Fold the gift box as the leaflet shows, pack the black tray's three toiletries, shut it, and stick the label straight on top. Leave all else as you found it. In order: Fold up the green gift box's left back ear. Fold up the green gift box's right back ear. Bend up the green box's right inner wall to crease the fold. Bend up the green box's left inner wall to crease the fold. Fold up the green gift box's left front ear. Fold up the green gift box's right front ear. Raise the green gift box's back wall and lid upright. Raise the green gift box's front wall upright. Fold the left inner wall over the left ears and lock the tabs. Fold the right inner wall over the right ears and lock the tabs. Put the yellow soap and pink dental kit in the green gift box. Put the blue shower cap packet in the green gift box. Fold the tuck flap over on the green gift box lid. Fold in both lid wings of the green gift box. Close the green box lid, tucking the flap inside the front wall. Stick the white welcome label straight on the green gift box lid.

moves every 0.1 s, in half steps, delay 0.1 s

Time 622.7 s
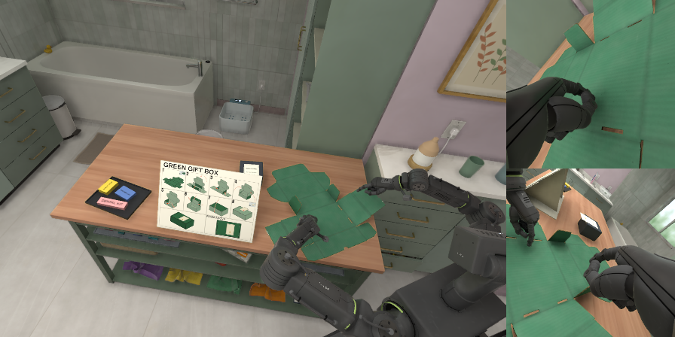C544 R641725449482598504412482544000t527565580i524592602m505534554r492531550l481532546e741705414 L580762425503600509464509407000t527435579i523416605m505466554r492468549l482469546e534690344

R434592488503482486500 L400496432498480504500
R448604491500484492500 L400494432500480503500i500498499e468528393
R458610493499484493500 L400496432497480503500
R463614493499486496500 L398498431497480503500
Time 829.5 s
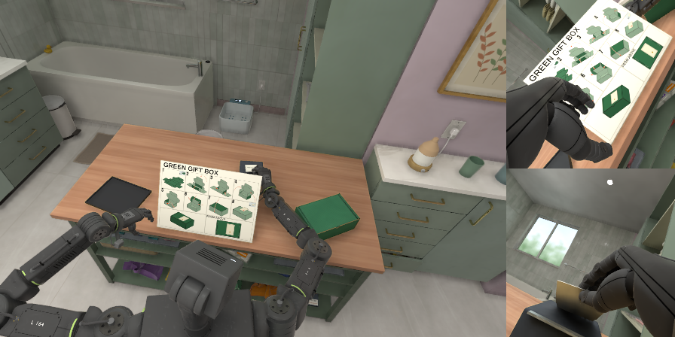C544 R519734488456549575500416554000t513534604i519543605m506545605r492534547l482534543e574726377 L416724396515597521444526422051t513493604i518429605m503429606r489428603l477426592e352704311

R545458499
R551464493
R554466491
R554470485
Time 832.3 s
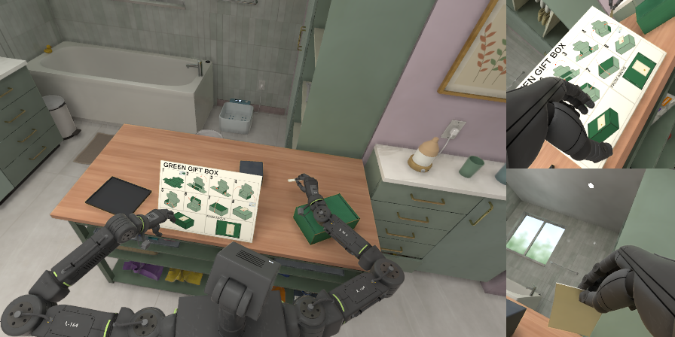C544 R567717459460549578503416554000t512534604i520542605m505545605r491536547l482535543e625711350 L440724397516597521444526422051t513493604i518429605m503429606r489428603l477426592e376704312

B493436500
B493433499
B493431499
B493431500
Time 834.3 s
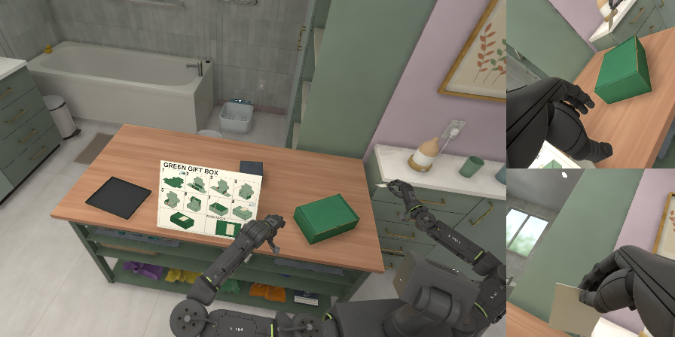C544 R667718459460549578503416554000t512534604i520542605m505545605r491536547l482535543e724711350 L538724397516597521443526422051t513493604i518429605m503429606r489428603l477426592e474704312

R480500491500494500500 L517500512t500496500i500503500m500504500r500503500l500503500
R454500483500490500500t501506498 L530502526501502499500t500491500i500509500m500509500r500509500l500509500
R424502475500482500500 L544506544501504499500t500488500i500512500m500512500r500512500l499511500
R409504470500478500500 L556506554501506499500t500497500i500501500m500501500r500506500l499506500
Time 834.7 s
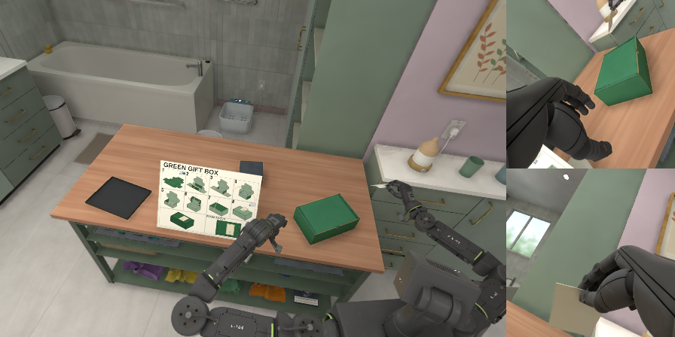C544 R664718458458549577502416554000t512534604i520542605m505545605r491536547l482535543e723711350 L541724399516597521443526422045t513489604i518432605m503432606r489431603l478430592e475704316

R399502465500476500500 L563506559503506500500t500493499i500503499m500502499r500505499l500505500
R396502465500476500500e481504532 L566506562504506499500t500498500i500504500m500503500
R398502464500476500500e478504535 L564506560t500497500i500505500
R395502464500476500500i499495498e475506537 L564506560503504497500t500501500i500499500m499500500l500501500
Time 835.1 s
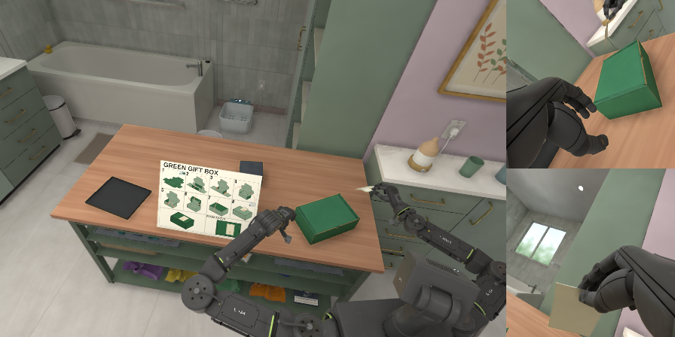C544 R646719453448549570494416554000t512534604i520542605m505545605r491536547l482535543e721712355 L552726410517596521440527425031t513481604i518438605m503438605r489440602l477438592e479707332

R395502464500474500500t501506498e473506539 L564506560503504497500t500494499i500502499m500501499
R396502465501474501500t501507498 L566506562504506499500t500499500i500501500m500501500
R396502465503474500500t501506498i498496498 L564506563504506499500t500497500i500503500m500503500
R399502465500476500500 L562504560t500494499i500504500m500503500
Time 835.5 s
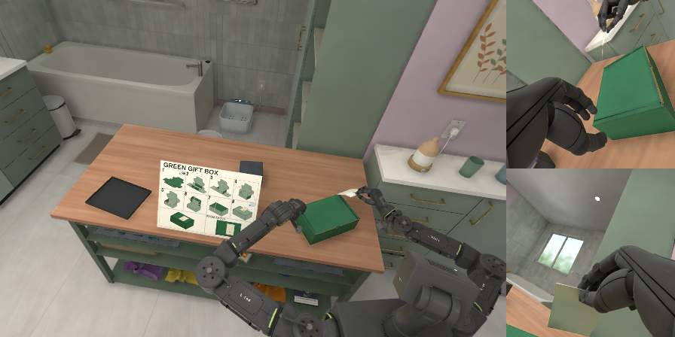C544 R626719446438549561486416552000t513534604i520542605m505545605r491536547l482535543e716713362 L564727422519596521438528427025t513478604i518441605m503440605r489440602l477439592e487709347

R415500470500480500500 L552504550504504499500t500501500i500500501m500501500e545502554
R436500475500484500500 L540502537i500499500m500499500e534496539
R464500485 L523500519e520498522
L510498507
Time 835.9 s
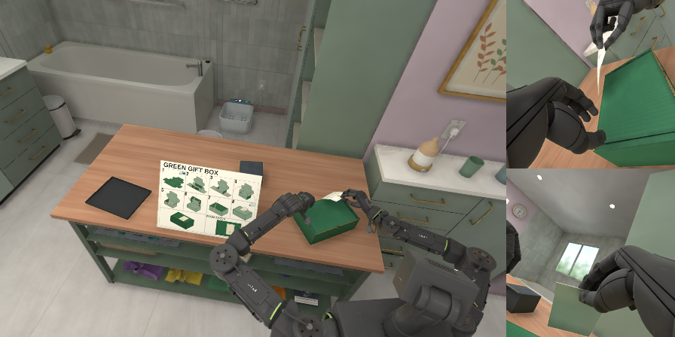C544 R610720441430549553479416550000t513534604i519543605m505545605r491536547l482535543e710715368 L574729431520595522436530429023t513478604i518442606m503442605r489440602l477439592e495709357

hold
hold
R499498499
hold
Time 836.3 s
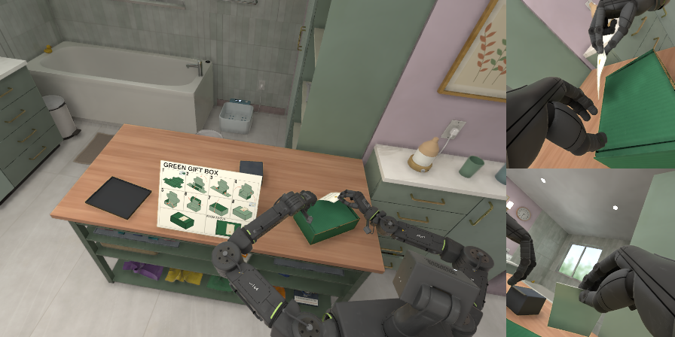C544 R608720440429549552478416550000t513534604i519543605m505545605r491536547l482535543e709716369 L575728433520595523436530429026t513479604i518441605m503441605r489440602l477439592e496709358

hold
R502510496 L511506512497500503500
R503522492 L526512528493500507500
R506534489e503522492 L541520547488500511500
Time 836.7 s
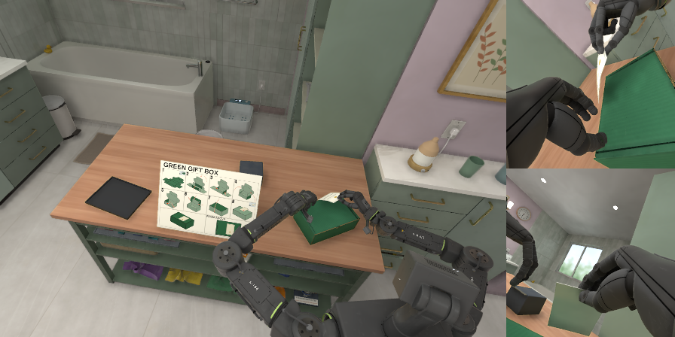C544 R608721440429549552478416549000t513534604i519543605m505545605r491536547l482535543e709716369 L576729434519596522436529429026t513479604i518441605m503441605r489440602l477439592e497709359

R508540485e507522488 L549524555487500512500
R509540478 L546524553488500511500
R511536473 L538520541491500508500
R511528473 L523510525494500505500
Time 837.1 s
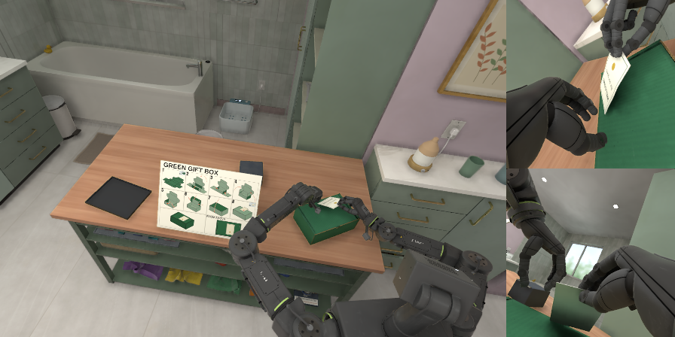C544 R610728437429548552478416550000t513534604i519543605m505545605r491536547l482535543e710720367 L584734444513598513434518427026t513479604i518441605m503441605r489440602l477439592e508708369

R508522476
R503512486
hold
hold
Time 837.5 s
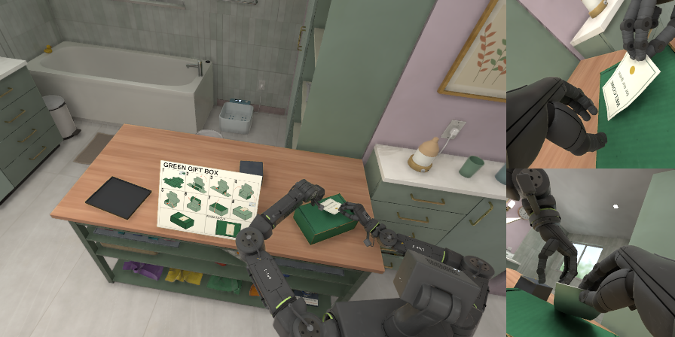C544 R611732434429548552478416549000t513534604i519543605m505545605r491536547l482535543e712723364 L586735446511599511434516427026t513479604i518441605m503441605r489440602l477439592e514708372

hold
hold
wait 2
L497500497
hold
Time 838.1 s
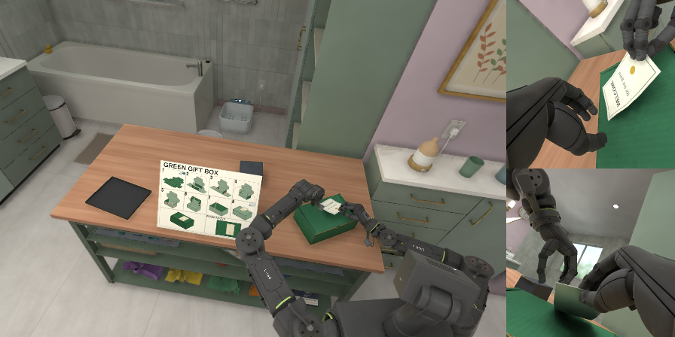C544 R611732434429548552478416550000t513534604i519543605m505545605r491536547l482535543e712723364 L586735446511599512434516427026t513479604i518441605m503441605r489440602l477439592e514708372

hold
L499498499
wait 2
R497498497500504500500
R497498497500508500500
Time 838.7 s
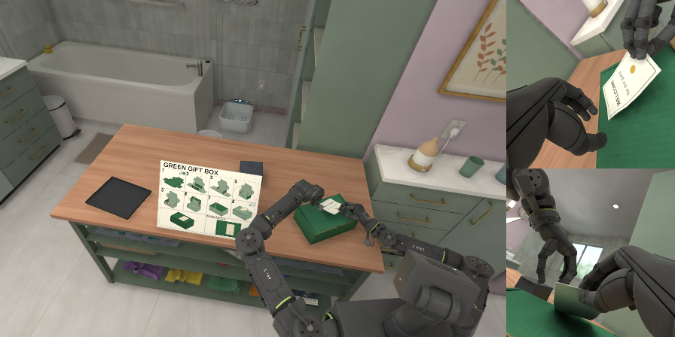C544 R611732434429549552478416550000t513534604i519543605m505545605r491536547l482535543e712723364 L586735446511599512434516427026t513479604i518441605m503441605r489440602l477439592e513708372

R494498497500512500500
R494498497500512500500
hold
hold
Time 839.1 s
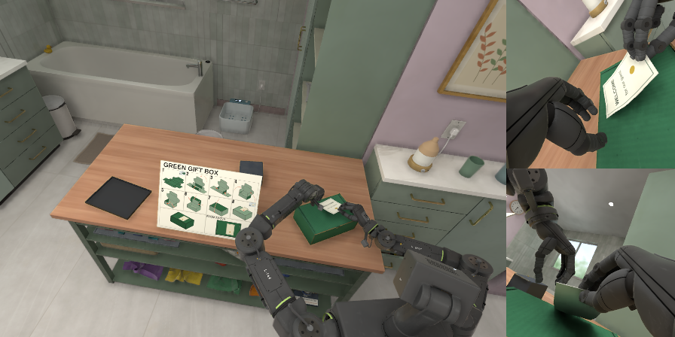C544 R610732434433548556482416551000t513534604i519543605m505545605r491536547l482535543e711722365 L586735446511599512434516427026t513479604i518441605m503441605r489440602l477439592e513708372

hold
R500500497t500504499i499497499
R502502496t500501500i500499500m500499500
R500506494t500499500i500501500m500501500
R500510494
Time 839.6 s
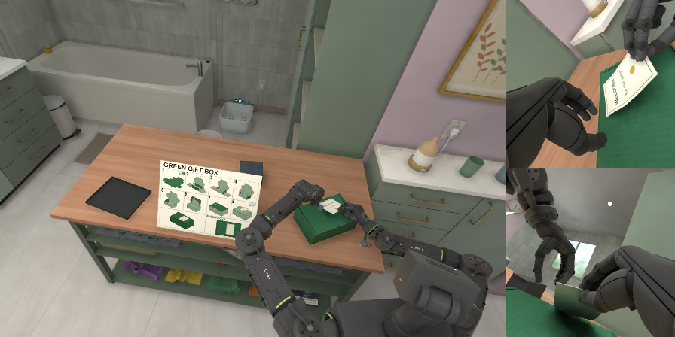C544 R611732434433548557482416551000t512534604i519543605m505545605r491536547l482535543e711722365 L586735446511599512434516427026t513479604i518441605m503441605r489440602l477439592e513708372

R502518493t500499500m500501500
R502524493t500498500i500502500m500502500
R502526490t500495500i500506500m500505500
R502528490t500491500i500509500m500507500r500499504l501498502
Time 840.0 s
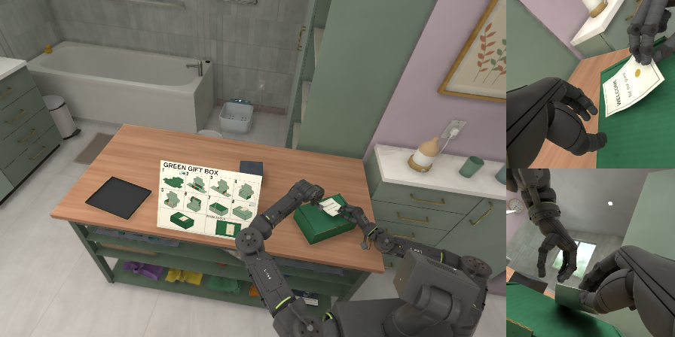C544 R611735433433548557482416551000t512533604i519544605m506547605r491536547l482535543e711724364 L586735446511599512434516427026t513479604i518441605m503441605r489440602l477439592e513708372

R500518492t500490500r500499503l500499504
Rt501491500r500498506
Rr500499504l500500502
Rr500500503l500501503
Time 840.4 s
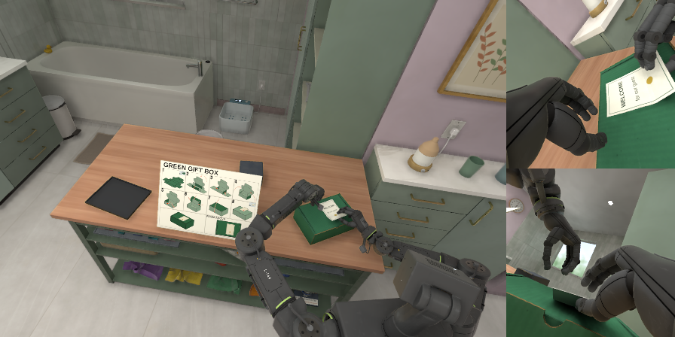C544 R611739432433548557482416551017t512523604i519552605m506553605r491535551l482533546e711727363 L586735446511599512434516427026t513479604i518441605m503441605r489440602l477439592e513708372

Ri501501501r500500502
Rr500500502l500500502
Rt500501501 L507500499
Rt500502501 L523506501497500503500
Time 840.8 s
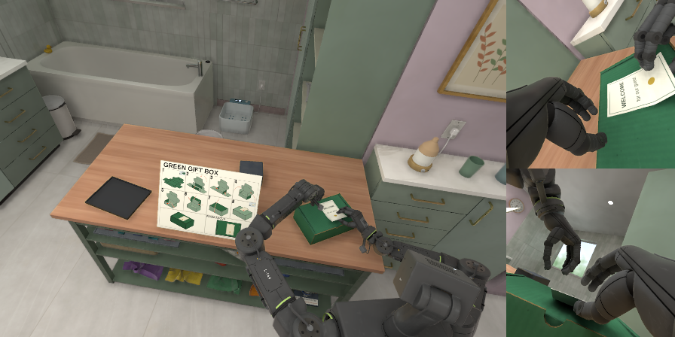C544 R611739432433548556482416551020t513520604i520554606m506553605r491534554l481534549e711727363 L586735446511599512434516427026t513479604i518441605m503441605r489440602l477439592e513708372

Rl501500501 L539510504494500505500
Rt500503500 L552514506493500507500
Rl501500501 L559514508494500508500
Rt500502500 L561516506494500508500
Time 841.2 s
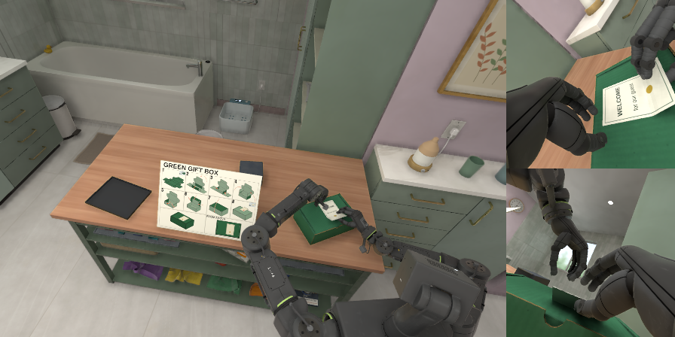C544 R611739432433548557482416551019t513522605i520554606m506553605r491534555l482534549e711727363 L592737447508599509433512427026t513479604i518441605m503441605r489440602l477439592e519707375

Rt500502500l500499500 L555520506491500508500
L546528506491500508500
R499500499 L531530504493500507500
Rt499501499 L517524501
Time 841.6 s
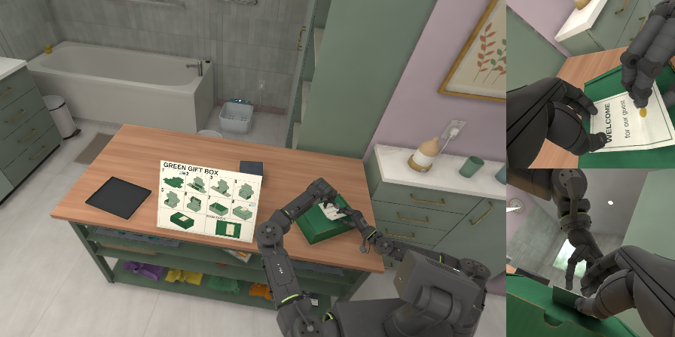C544 R611739432433548557482416551016t513525605i520554606m506553605r491534555l482533550e711727363 L602741448503600503433504426026t513479604i518441605m503441605r489440602l477439592e531707379

L503514500
Rt499500499 L496508504
L493508507
Re499514496
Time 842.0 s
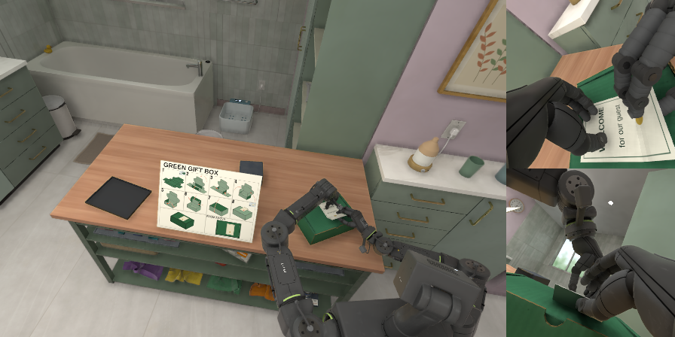C544 R611739432433548557482416551017t512524604i520554606m506553605r491534555l482533550e711727363 L604743449501600501433502426025t513480604i518441605m503442605r489440602l477439592e534708380

Re498528489 L496508504t499497500i500501500
Re496538484 Lt498492499i500503500m500501500
R502500496t501501500 Lt499487497i500506499m500502500
R503502489e502522485 L496508504t499486497
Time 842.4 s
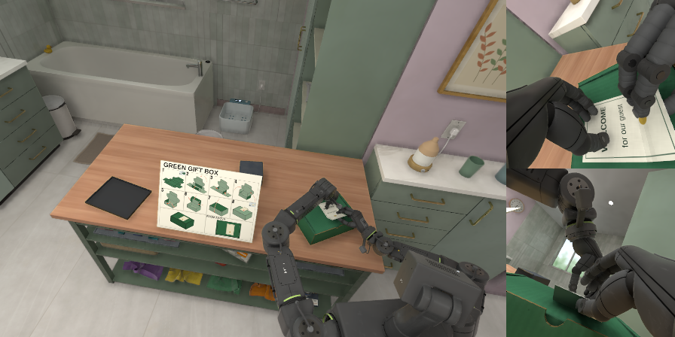C544 R611739432433548556482416551017t512524604i520554606m506553605r491534555l482533550e711731362 L604743450501600501433502426025t515480604i518442605m503442605r489440602l477439592e535708380

R506502480e509510483 L494506505t499491498
R511500471t501502500 L491506505t499509502i500496501m500497501
R514496465 Li499493502m500494502
R514496465 L497504494i499491502m500493502
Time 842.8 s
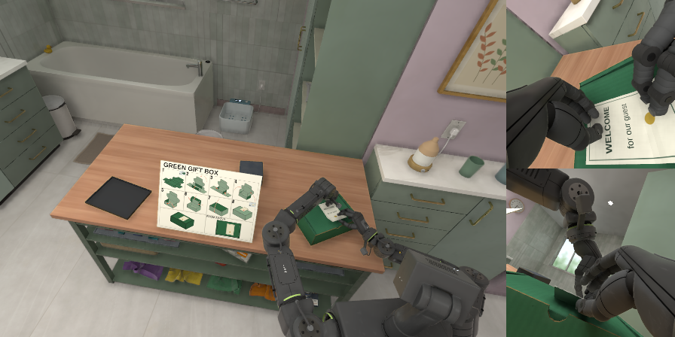C544 R612740429433548557482416551017t512524604i520554606m506553605r491534555l482533550e712733359 L604744451502600502432502426010t514469602i518448604m504446603r489440602l477439592e535708380

R521494478502496496500 L502506487t499509502i499492502m500494502
R533490497502486487500 L506508478t499508502i500493501e492498500
R548482513502474482500 L509508472t499508502e489496497
R560478523501468477500 L512508466499500501500t500507501
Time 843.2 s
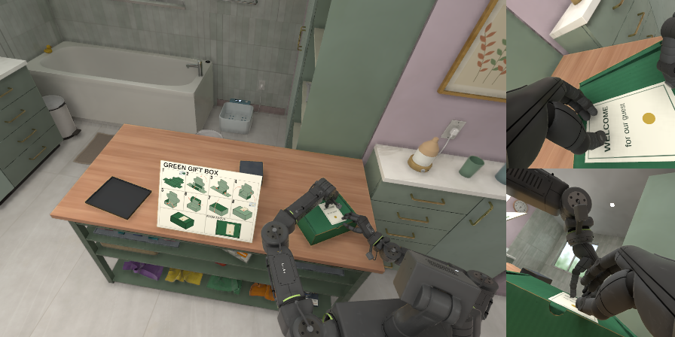C544 R616739425433550555478416550016t513525604i520554606m506553605r491534555l482533550e716731354 L604743449502600502433502426025t512478604i517440606m503440605r489440602l477439592e534708380

R566478526501466472500 L513508464t502507501i501500500
R570480528500466470500 L514508462i500503500m500500501
R570480528500466470500 L513508461t504505501i500504500m500501501
R568478526501466472500 L513508461
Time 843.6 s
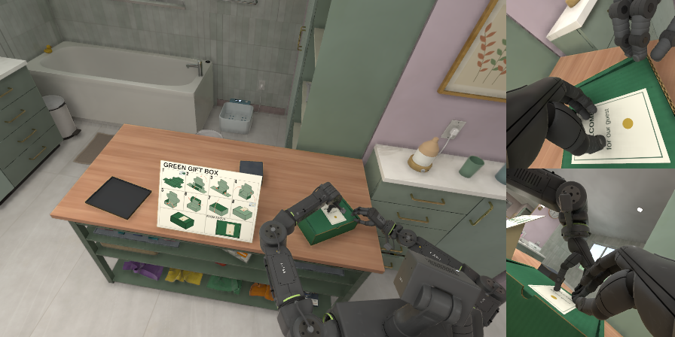C544 R628736429432561541455421542015t513525604i520554606m506553605r491534555l482533550e719731349 L607743444501600502433502426031t510482605i518438606m503439606r489440602l477439592e532707379

R563478523502466473500 L513508461t505502501m500501501
R555478520501470477500 L514508462t504501500m500501500
R541484514501478483500 L514508462t504500500m500501500
R521490505 L514508462t504499500
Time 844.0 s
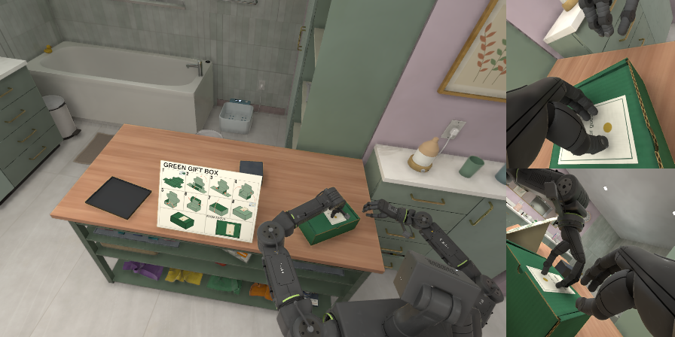C544 R640732434436572528435430530015t513525604i520554606m506553605r491534555l482533550e717732352 L609743438501600502433502426030t512483605i517441606m503440606r489440602l477439592e530707379

R506496500 L511508465m501501500
L508506471t503499500
L505506479i500500499
Lt502500500
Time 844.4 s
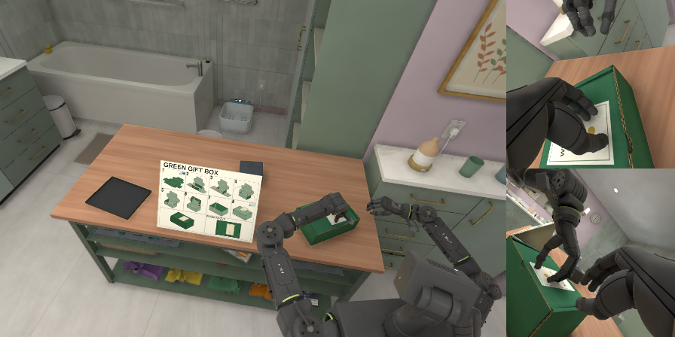C544 R643731435437574525431433527015t513525604i520554606m506553605r491534555l482533550e717731354 L612744432501600502433502426027t513481605i517441606m504442605r489440602l477439592e530707378

Li501500499
R499498499500498500500 Lt501500500
hold
hold
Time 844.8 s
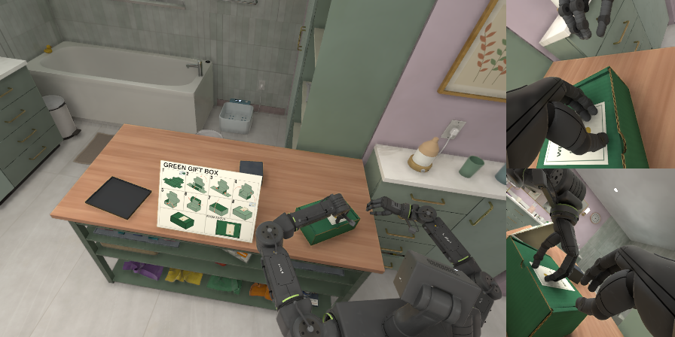C544 R643732435437574524431433527015t513525604i520554606m506553605r491534555l482533550e716731354 L612744431501600502433502426026t514480604i518442605m504442605r489440602l477439592e529707378

Li499500501m500499501
R500496494t500494500i500505500m500505500 L496494496t501507501i499493501m500492501r500494500l500494500
R503494492t500489500i500511500m500511500 L489476494t500514500i500488500m499485500r500488500l500488500
R506488486t500484500i500516500m500516500 L466458488503500497500t499515500i500488500m499482500l500490500e466480490
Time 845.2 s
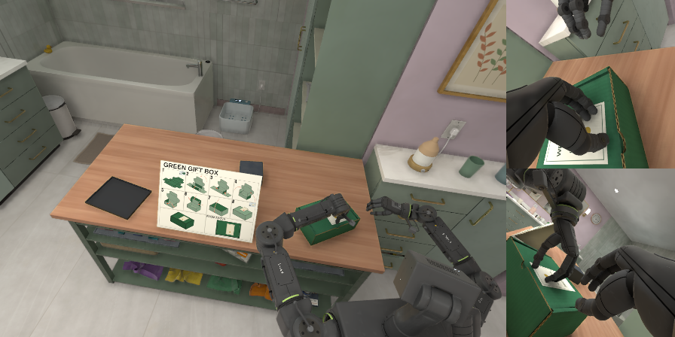C544 R643731435437574524431433527020t513523604i520556606m506556605r491534555l482533550e716731354 L612744431501600501433501426032t514483605i517438606m504439606r489438602l477436592e529707378

R509482480t500486500i500514500m500514500 L430450478506500495500t499508499i500493500m500491499l500495500e430482475
R511478476 L399454471507500493500t499502500m500499500l500498500e400484457
R512476475t500495500 L385458468509500492500t499499500l500498500e393494447
R512476475 L382460468509500492500e396498438
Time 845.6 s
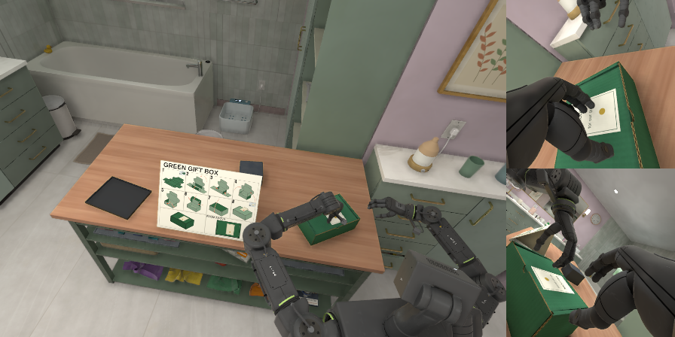C544 R645728432437574524431433527050t513508604i520571606m506571605r491534555l482533550e719729352 L599735427504600505433506426053t513494605i518429605m503427605r489429602l477427592e518704374

R515476475 L384460466507500493500e399502430
R515478478 L384460466506500492500e409498426
R512482481 L384460466506500492500
R506488486 L391464468507500493500
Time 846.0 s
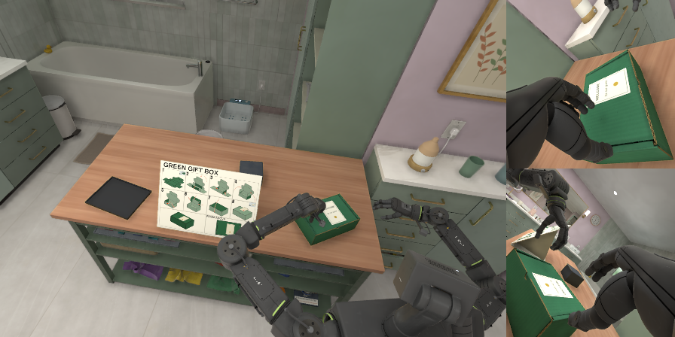C544 R648724428437574524431433527053t513506605i520572606m506572605r491534555l482533550e722726348 L579728422509599510434514427052t513493605i517429606m503428606r489429602l477426592e500704362

L406468473506500495500
L433478481504500496500
L464488490
hold
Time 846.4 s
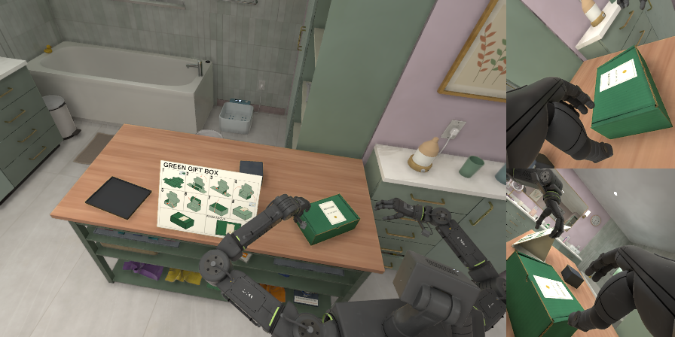C544 R648723426437574524431433527053t513506605i520572606m506572605r491534555l482533550e723724347 L563723418513598514434519427052t513493605i517429606m503428606r489429602l477426592e488704349

hold
hold
R500498497
hold
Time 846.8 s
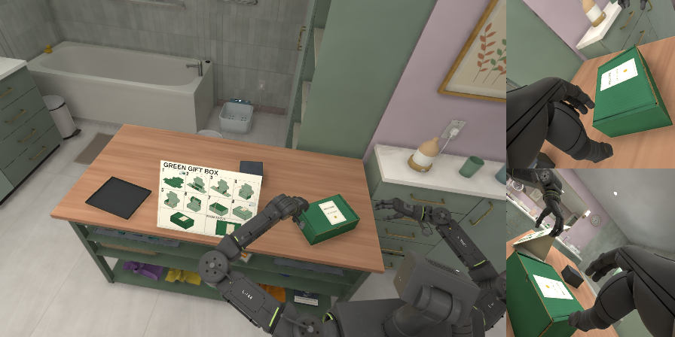C544 R649723427437574524431433527053t513506605i520572606m506572605r491534555l482533550e723724347 L563723418513598514434519427052t513493605i517429606m503428606r489429602l477426592e487704348

hold
hold
hold
hold
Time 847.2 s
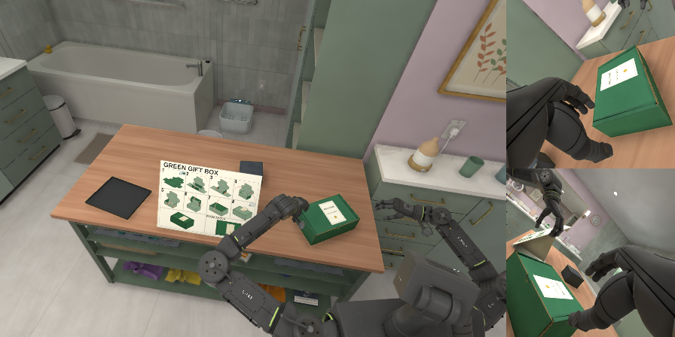C544 R649723427437574524431433527053t513506605i520572606m506572605r491534555l482533550e723724347 L563723418513598514434519427052t513493605i517429606m503428606r489429602l477426592e487704348

done
